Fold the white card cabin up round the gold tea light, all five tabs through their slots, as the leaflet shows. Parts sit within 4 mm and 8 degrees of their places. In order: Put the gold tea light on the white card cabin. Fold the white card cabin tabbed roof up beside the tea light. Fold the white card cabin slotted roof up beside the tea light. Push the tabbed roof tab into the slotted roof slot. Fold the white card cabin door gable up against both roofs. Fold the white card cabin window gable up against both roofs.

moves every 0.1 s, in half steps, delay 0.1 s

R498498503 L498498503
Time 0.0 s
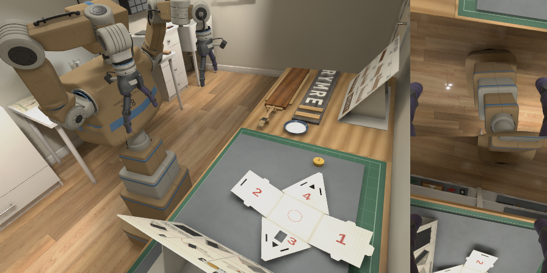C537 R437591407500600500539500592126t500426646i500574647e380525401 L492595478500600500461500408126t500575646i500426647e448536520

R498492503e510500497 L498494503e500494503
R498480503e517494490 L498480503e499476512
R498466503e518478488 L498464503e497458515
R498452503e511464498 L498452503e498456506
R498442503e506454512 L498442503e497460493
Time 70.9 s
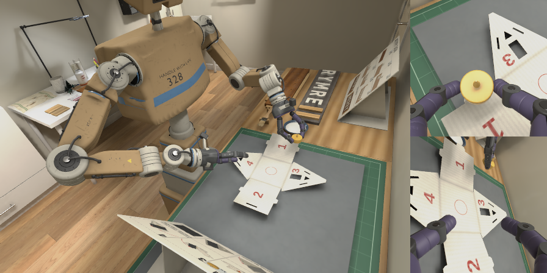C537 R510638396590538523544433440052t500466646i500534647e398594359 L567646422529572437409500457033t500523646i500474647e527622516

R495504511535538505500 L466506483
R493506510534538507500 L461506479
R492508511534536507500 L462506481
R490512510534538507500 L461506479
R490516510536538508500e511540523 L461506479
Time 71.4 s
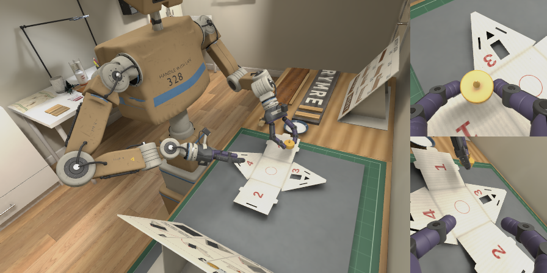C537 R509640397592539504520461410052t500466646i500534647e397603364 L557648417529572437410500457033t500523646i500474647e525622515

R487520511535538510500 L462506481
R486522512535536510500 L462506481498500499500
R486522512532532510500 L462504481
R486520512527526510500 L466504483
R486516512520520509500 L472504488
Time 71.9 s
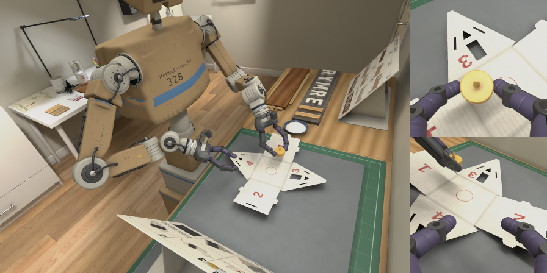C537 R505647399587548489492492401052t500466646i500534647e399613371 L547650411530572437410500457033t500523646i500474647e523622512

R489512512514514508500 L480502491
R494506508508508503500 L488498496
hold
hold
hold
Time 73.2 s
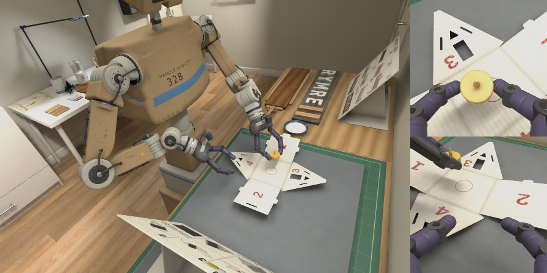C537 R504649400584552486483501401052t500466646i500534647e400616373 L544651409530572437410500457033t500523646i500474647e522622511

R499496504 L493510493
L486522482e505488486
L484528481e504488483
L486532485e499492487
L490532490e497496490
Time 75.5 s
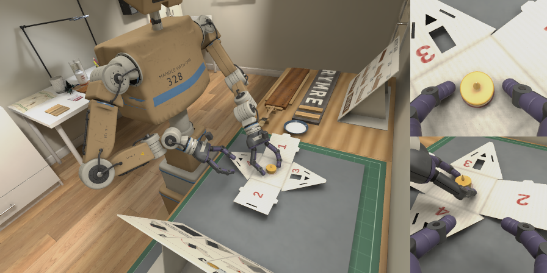C537 R504649400584552486483501401052t500466646i500534647e400616374 L540664404530572437410500457052t500535646i500466646e522620509

L496456509t500483496i500524493
L497442515t500506501i500492502
R511498505 L508440527497506500500t500508502i500488503
R535498510 L524450549493516500500t500509502i500487503e505518538
R554500514499500502500 L543466570488522499500t500503501i500494501e510524559
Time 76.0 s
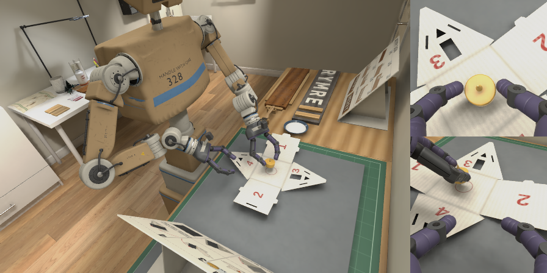C537 R506649400584552486483500401052t500466646i500534647e403617374 L541652408527571435408499461046t500532646i500470646e522623514

R562500512 L560484584487528498500i500499500e516520570
R564500514 L566496591487532498500t500498500i500502500e527510576
R564500514 L565500595484536498500e541496581
R561502514 L563500594484536498500
R560504513 L565498595486536500500
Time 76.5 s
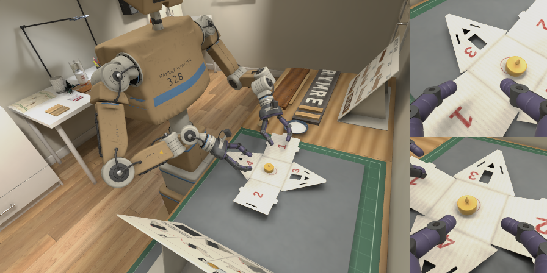C537 R523650403584553485483500401052t500466646i500534647e419621377 L556649430509561421401498487049t500533647i500468647e530625534

R552510510 L564498592486534500500
R543518506e538504512 L564500590484534501500
R530526502 L556510579486530500500
R520528499 L542530559488522499500
R514528498 L527544539493514500500e530466502
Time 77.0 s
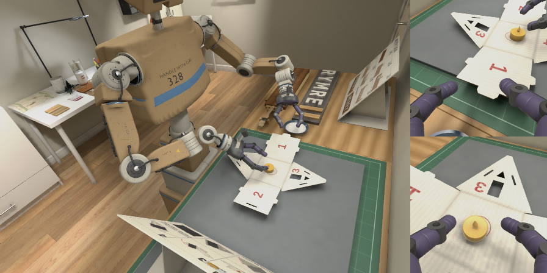C537 R535656404583553486483500401052t500466646i500534647e427622380 L572651452486550415401500516048t500533647i500468647e542615546

R511526498500500500500 L512542518e521476495
R511526498 L501530508
R511526498 L496514502
R506518499
R503506500
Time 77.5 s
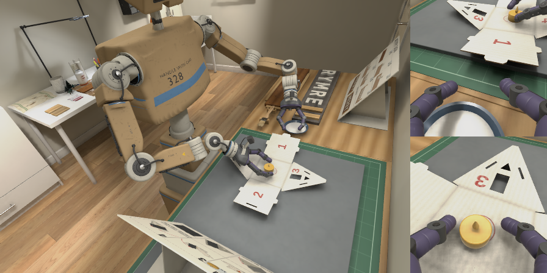C537 R539663404583553485483500401052t500466646i500534647e430624383 L575659456482548414402500520048t500533647i500468647e545613546

hold
hold
R497498500
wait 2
R496498499 L495496497
hold
R496498499 L496496499
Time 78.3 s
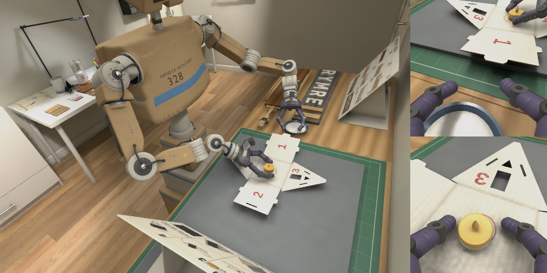C537 R539664403583553486483500401052t500466646i500534647e429624383 L575659455482549414402500520048t500533647i500468647e544613545

hold
hold
R491496506t500505500i500494500 L496498499t500494500i500506500
R486494510t500512500i500487500 L497500498t500487500i500513500
Rt500506500i500494499 L495502497t500487500i500513500
R495496504t500505499i500493498 L495500497t500491499
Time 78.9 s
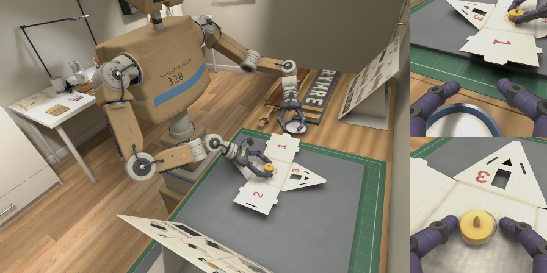C537 R538664404583553486483500401037t500473646i500527647e428624383 L575660455482548414402500520031t500524647i500476647e544613545

Rt500508498i500488497 L497500498t500495498i500507498
Rt500510497i500486496 L497502498t500496500i500505500
L495502497498502499500t500497499i500504498
L495500497t500495498i500508497
R500496500 L497500498t500499500i500502500
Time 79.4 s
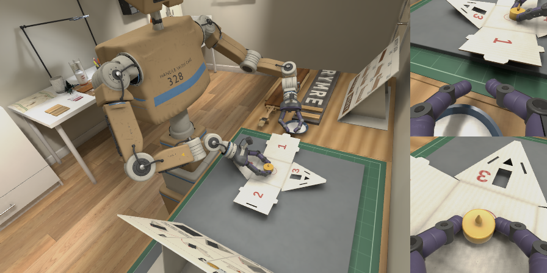C537 R537664405583553486483500401032t500475646i500524646e428624384 L574661454482548414402500521013t500515645i500485646e544613544

R502494497 L497500498t500497499i500505499
R506494495 L497500498t500503502i500496502
R506496495 L496502499t500502501i500497501
R503500495 L496502499
R501502496 L494502498
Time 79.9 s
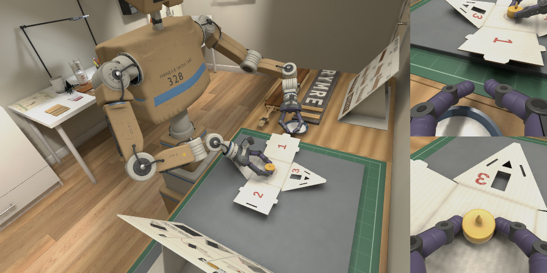C537 R539663404583553486483500401032t500475646i500524646e429624383 L574662453482548414402500521012t500515646i500486646e544613543

L497498498
hold
hold
hold
R499498502 L494498491
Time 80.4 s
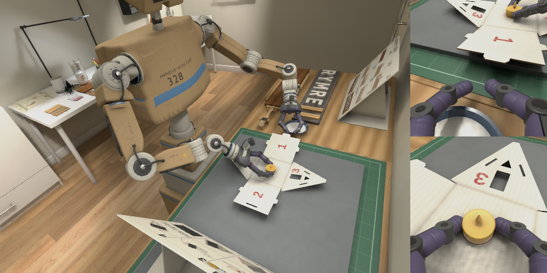C537 R539664403583553486483500401032t500475646i500524646e429624384 L574662453482548414402500521013t500515646i500486646e545613542

R499500502 L492500484
R497502500 L492502480
R497504500 L492502480501498498500
L492500480
L492500480
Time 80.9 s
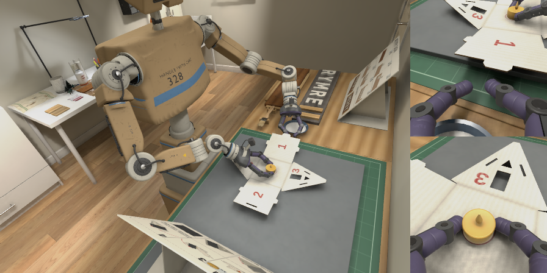C537 R539664403584553486483500401032t500476645i500524646e429624384 L573664448482548414402501520013t500515646i500486646e544613539

L494500481
L494496484
L494482488
L491464491500498500500
L489454492
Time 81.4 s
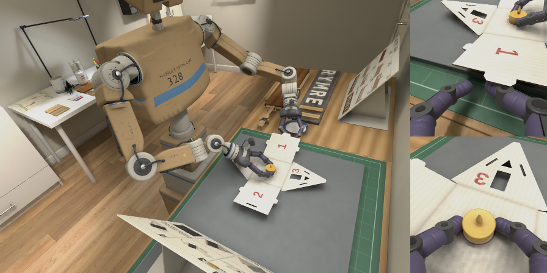C537 R540664403584553486483500401032t500476645i500524646e429624384 L572661444483549414402501520013t500515646i500486646e543614538

L485450487500496500500
L480446476500494500500
L473444469500494500500
L466448461502492501500
L462450456503492500500
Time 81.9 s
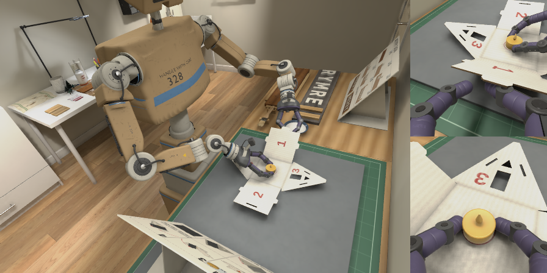C537 R539664403584553486483500401032t500476645i500524646e429624384 L566647437487549414401500514013t500515646i500486646e540617538

L460460452503492500500
L459468447501492498500
L459474444501494498500t500501501
L461482445503496500500
L465490448
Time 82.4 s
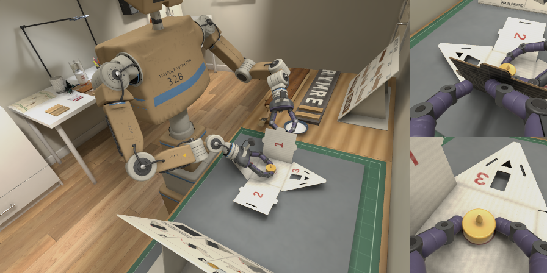C537 R539664403584553486483500401032t500476645i500524646e429624384 L556640423493552415400501508013t500515646i500486646e536619528

L469498454503498500500
L475502463503498500500
L479504471
L484502481500498500500
L491500491
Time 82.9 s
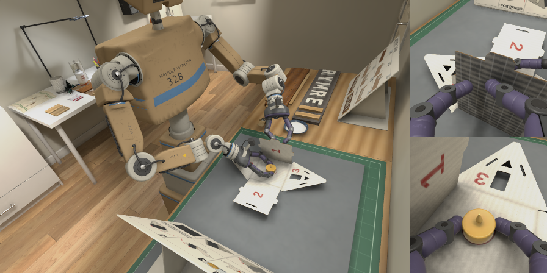C537 R539664403584553486483500401032t500476645i500524646e429624384 L550641413494553415400500507013t500516647i500486646e533619521

L505496513t500500499
L518492533498502499500
L532492555497504500500
L541498571494504501500
R497502500 L546510577494506501500
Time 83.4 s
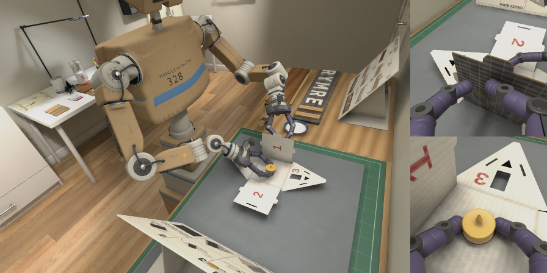C537 R539664403584553486483500401032t500476645i500524646e429624384 L556641423493551414400500508013t500515646i500486646e536619529

R497500500 L545520571497506500500
R497498500e506496495 L538524557497506500500
L529524542497508500500
R497496500 L515514523
hold
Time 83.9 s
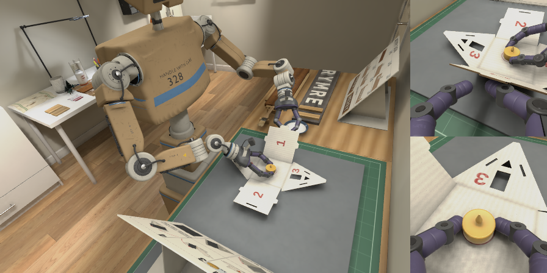C537 R539664403583553486483500401032t500476645i500524646e430624383 L566646436488549414401500514013t500516646i500486646e540618537

R497498500
hold
hold
Le511490505
Le516484512
Rt500506499i500490498 L495498504t500507500i500493500e513486516
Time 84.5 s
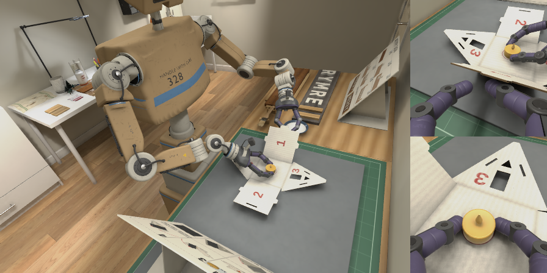C537 R539664403583553486483500401032t500476645i500524646e430624383 L565646436488549414401500514013t500516646i500486646e541616539

Rt500502499i500497499 L477500518503496500500t500519500i500481500e496506529
Rt500499500i500501500 L456504535503494500500
Rt500497500i500503500 L436506548503494500500t500511500i500487500
Rt500495500i500505500 L426506548504492501500
Rt500494500i500506500 L415506533506488499500
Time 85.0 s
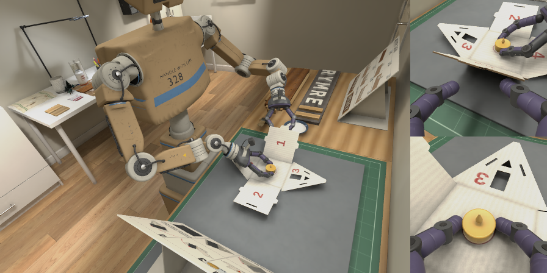C537 R539664403583553486483500401037t500473646i500527646e430624383 L556648444492551415400500510050t500534646i500467646e534622552

R497494500 L404504510506488499500
R493482500 L398502484504486501500
R488470499 L401500464504484501500
R480456501 L407502444503482500500
R471448499500502500500 L425504430503480500500
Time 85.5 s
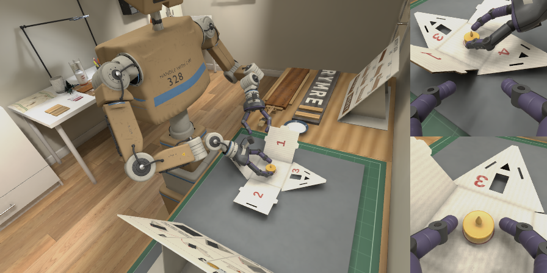C537 R538660403583553486483500401047t500468646i500532646e428623381 L531649442503555417400500496051t500534646i500466646e517632550

R450452491500504497500e467486477 L465508418504476501500
R430466482499508494500e450486474 L504512412504474501500
R417484475499510494500 L531516412503474500500
R409496472499510494500 L542518417503476500500e515484420
R408502467497512493500 L543520430501480498500
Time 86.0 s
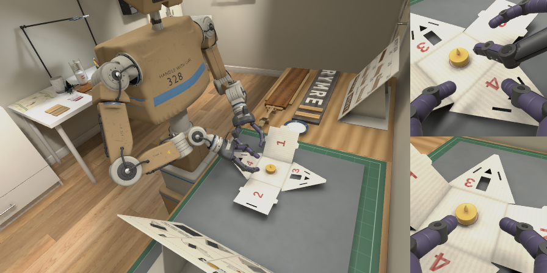C537 R521651399584551481478500403048t500468646i500532646e414620376 L529653420520558421403499475051t500534646i500466646e508634529

R410508461496516492500 L542526441501482498500
R416512455495518489500 L537530455500486497500
R424514451494520488500 L532530466500490497500
R434516451494520488500 L526528474500492497500
R449516454495518489500 L520524482498492499500
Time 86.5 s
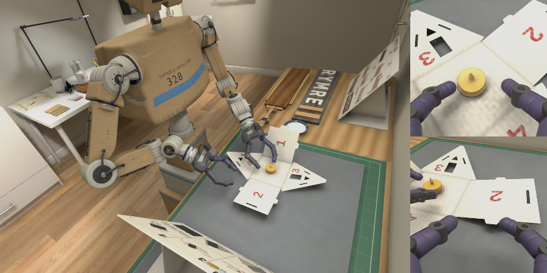C537 R499654387584543468464500407048t500468646i500532646e395618378 L537661406530559425407500463051t500534646i500466646e510630517

R461514462496516492500 L514514490
R474510474496512495500
R486504488
hold
hold
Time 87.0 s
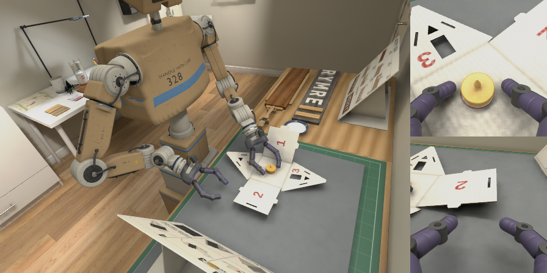C537 R492657379583538459455500411048t500468646i500532646e391617379 L540664404532559426408500460051t500534646i500466646e510629515

hold
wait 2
R501496506 L502498504
Re508502499
hold
hold
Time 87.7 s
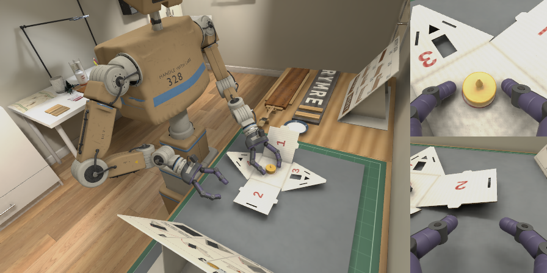C537 R492657380583538458455500411048t500468646i500532646e392618379 L540664404532559426408500460051t500534646i500466646e510629515

hold
R505502496t500511500i500488500 L497494505t500488500i500511500
R510508490 L495494507i500512500
R512510486t500511500i500488500 Lt500490500i500511500
R514510488t500501500i500498500 L498496503t500498499i500504499
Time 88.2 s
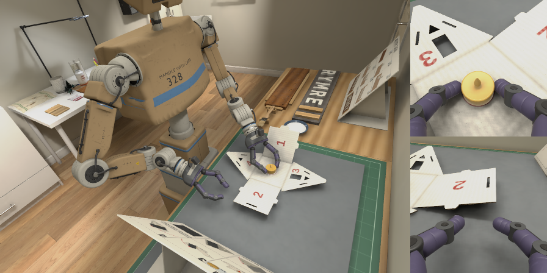C537 R494659377583538458455500411026t500479646i500521646e393617378 L540664404532559426408500460034t500525646i500474647e510630515

R514510488t500504499i500494498 Lt500495498i500509497
R514510488t500504500i500495500 Lt500493497i500512496
R513508489t500504501i500496501 L500494503t500492498
R514506490t500503501i500498501 L502494501t500491498i500512497
R513504492t500503499i500496498
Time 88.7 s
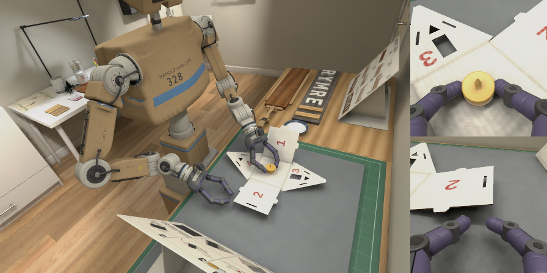C537 R498662374583538458455500411016t500483646i500516647e395617377 L540663404532559426408500460032t500524646i500475646e510630515

R513504492t500501500i500498500 L500496500
R515502493i500500501 L500500500
R515502493i500501501 L499502502
R515500496 L499504504
R512500496 L499504504
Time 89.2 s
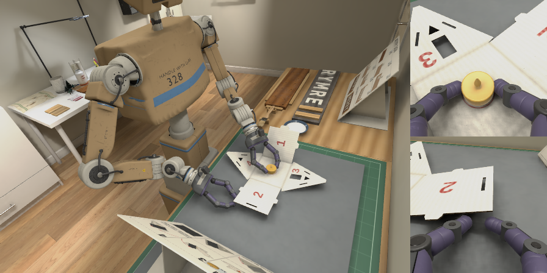C537 R502664371583538458455500411014t500484646i500515647e398618376 L540664404532558425408500461032t500524646i500475646e510630515

R512500496
R511496498
R507480500500496500500
R504462505500492500500e499474474
R505452511500484500500
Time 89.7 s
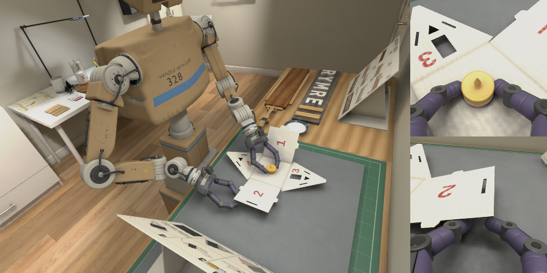C537 R504660370584538461457500410014t500484646i500515647e399616374 L540664404532558425408500461032t500524646i500475646e510629515

R507452517502478501500
R513448524500472503500
R518444530500466503500
R522446538501462506500
R527448541503460507500
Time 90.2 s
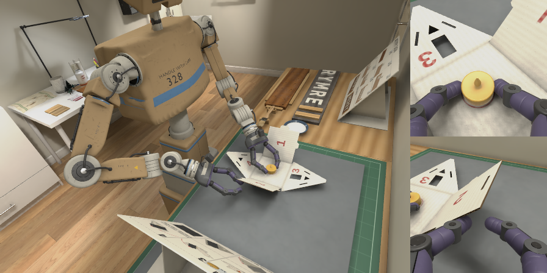C537 R508648377590540484482500402014t500484646i500515647e397602363 L540664404532558425408500461032t500524646i500475646e510629515

R532454545501460506500
R535462547500460507500
R535470547500462507500
R537476548500464507500
R535484547500468507500
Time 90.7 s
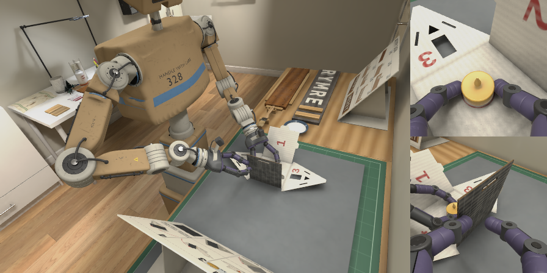C537 R518639389588546514516500401014t500484646i500515647e405595358 L540664404532558425408500461032t500524646i500475646e510629515

R533492543499472509500
R528496537498478506500
R522498531499482504500e541496497
R517500522499486504500
R510498510499492502500
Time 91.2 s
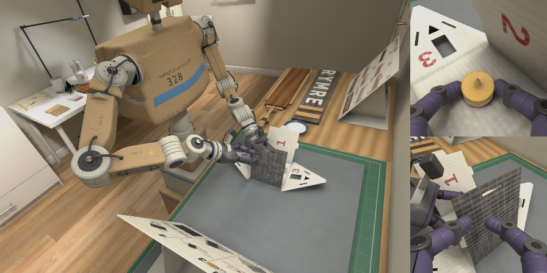C537 R525639398581550530535500406014t500484646i500515647e416594357 L540664404532558425408500461032t500524646i500475646e510630515

R496494488
R485490462
R474492437501506498500
R467502418501510498500
R465518411501512496500
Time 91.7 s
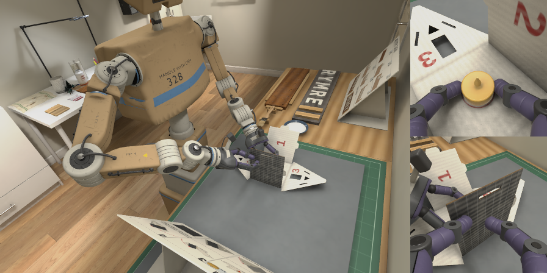C537 R520638386582550529533500406014t500484646i500515647e409590356 L540664404532558425408500461032t500524646i500475646e510630515

R465532414501512496500 L500500503
R473540431501510496500 L499498504
R481538447501510496500 L499496504
R490522473
R496506495 L500496503
